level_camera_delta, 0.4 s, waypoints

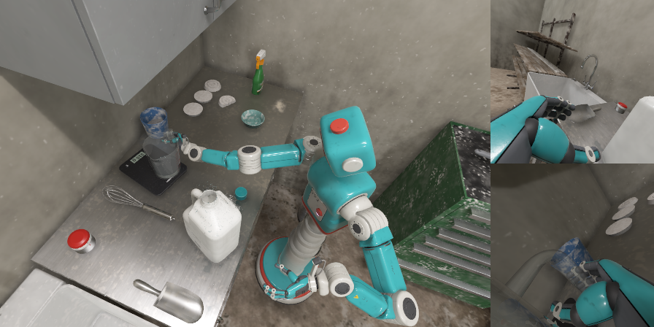R -265 751 696, -100 0 1, 1 20 98, 32, tips 10 10 82, 14 52 83, 2 51 83, -8 52 80, -18 54 72. L 116 688 174, -81 26 53, 55 0 84, 50, tips 10 -1 82, 14 -61 83, 2 -61 83, -8 -61 80, -18 -61 71. Camera 1748, 5 79 61, 100 -7 0

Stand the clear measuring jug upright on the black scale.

R554494503500501500500t500499500m500500500l500500500 L501500499500500500499t500500500l500499499
